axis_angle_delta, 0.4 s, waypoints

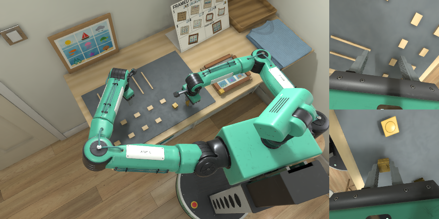R 442 143 37, 0 0 -100, 97 26 0, 25. L 511 483 129, 0 -1 -100, -89 -45 1, 70. Base. Camera -68 481 1188, 40 -15 -91, -29 -96 3

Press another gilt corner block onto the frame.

right position: 0.3 -1.9 3.4; rotation: 0.82 -0.43 0.37 0.1; gripper: 1.7
left position: 0.0 0.0 0.0
base: 0.0 0.0 0.0
